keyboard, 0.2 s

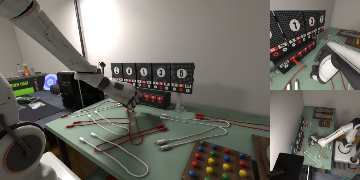R -38 267 669, 15 82 55, 97 -1 -25, 6, tips 24 47 155, 25 86 157, 9 62 105, -14 57 94, -31 55 84. Base. Camera 1097, -2 28 96, 100 6 0

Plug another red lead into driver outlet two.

> f12 s7 q2 j1 x1
